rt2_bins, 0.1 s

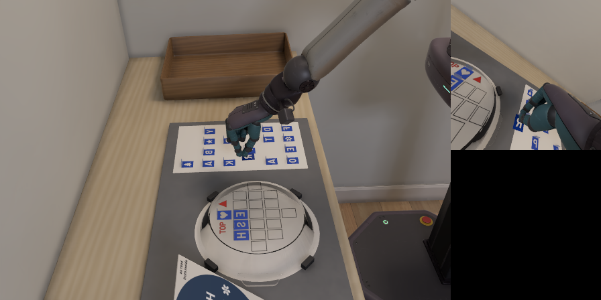R 629 156 98, 7 -1 -100, 99 -11 7, 0, tips 15 39 125, 17 51 126, 7 44 68, -10 40 60, -22 40 54. Base. Camera 636 947 750, 3 -77 -63, -100 0 -4

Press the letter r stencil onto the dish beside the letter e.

0 131 146 129 128 128 128 255 128 128 128 128 128 128 128 128 128 128 128 128 128 128 128 128 128 128
